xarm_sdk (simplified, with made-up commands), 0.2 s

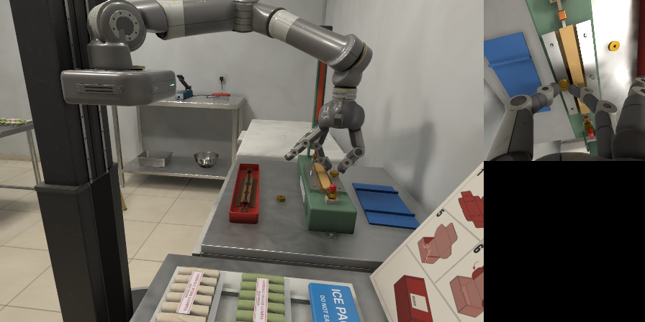R 647 6 107, 0 0 -100, -95 33 0, 14, tips 0 -20 176, 30 123 159, 0 18 178, -30 123 157. Base. Camera 471 -794 366, -10 94 -32, 99 11 3
arm.set_servo_cartesian([647.4, 6.1, 107.3, -180.0, 0.1, -109.0])
arm.set_gripper_position(80)
arm.move_thumb(0.0, -19.8, 175.7)
arm.move_index(30.3, 122.8, 158.8)
arm.move_middle(0.0, 17.8, 177.6)
arm.move_ring(-30.3, 123.3, 157.4)
base.move(0.0, 0.0, 0.0)

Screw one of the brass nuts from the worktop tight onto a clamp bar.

arm.set_servo_cartesian([647.5, 6.3, 108.1, -180.0, 0.1, -82.5])
arm.set_gripper_position(62)
arm.move_thumb(0.0, -18.4, 174.9)
arm.move_index(30.3, 125.0, 157.3)
arm.move_middle(0.0, 15.8, 177.6)
arm.move_ring(-30.3, 124.0, 156.7)
base.move(-0.1, 0.0, 0.0)
